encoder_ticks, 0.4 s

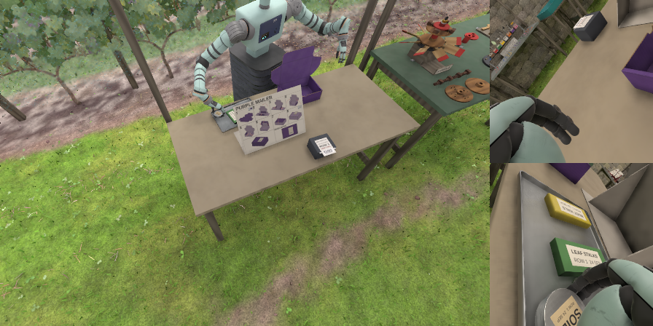R joints -28 37 42 100 113 -95 -40, 206 -539 797, 0 0 -100, 83 55 0, 52, tips 12 5 105, 17 69 105, 3 70 105. L joints 30 49 -1 116 94 -108 38, 484 278 974, 0 0 -100, -87 50 0, 40, tips 13 -13 104, 18 -65 105, 3 -65 105. Torso joints 247. Base. Camera 1211 -1077 1964, -43 31 -85, 63 78 -3
1729,2469,2530,3187,3339,970,1596,52,12,5,105,17,69,105,3,70,105,2395,2607,2034,3362,3118,823,2482,40,13,-13,104,18,-65,105,3,-65,105,247,0,0,2048

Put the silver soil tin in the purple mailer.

1698,2502,2547,3236,3372,972,1646,37,13,17,104,17,62,105,4,66,105,2394,2607,2034,3362,3118,823,2481,40,13,-13,104,18,-65,105,3,-66,105,247,0,0,2048
